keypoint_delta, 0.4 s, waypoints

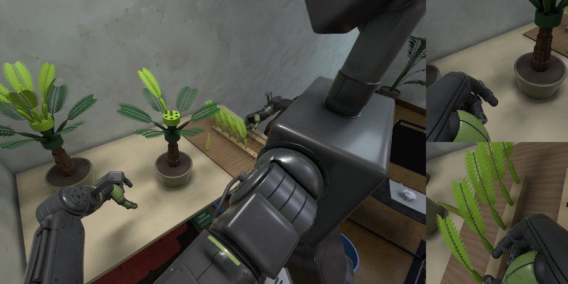R 244 645 848, -33 35 -88, -79 41 46, 13, tips 15 27 124, 15 67 126, 6 43 74, -10 41 66, -21 39 60. L -195 537 352, 45 87 22, 42 1 -91, 40, tips 15 -9 124, 15 -85 125, 7 -43 74, -10 -40 66, -21 -39 59. Base. Camera 745, 6 66 75, 100 -9 0

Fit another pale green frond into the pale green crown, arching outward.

R483527447504498497497502501t500500500i499499500m500500500r500500500l499500500 L500500499502500497498500505t500501500i500500500m500500500r500500500l500500500 B500500500
